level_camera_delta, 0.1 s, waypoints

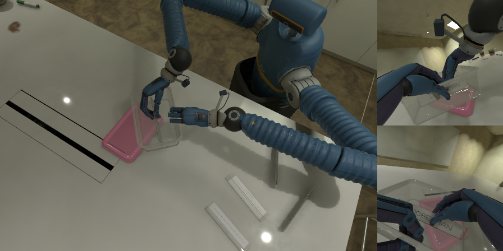R -105 820 463, -1 85 -52, -97 -13 -21, 8, tips 15 33 145, 23 57 142, 6 55 143, -11 54 137. L -28 803 459, -61 70 37, 79 56 25, 1, tips 16 -34 144, 24 -51 142, 6 -48 142, -10 -46 138. Camera 1974, 3 89 45, 100 -3 0

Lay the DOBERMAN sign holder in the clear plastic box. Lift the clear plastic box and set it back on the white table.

R500500500500500500511t500492500i500505500m500503500r500505500 L500499500500499501499t501483498i497511495m500502499r500502499
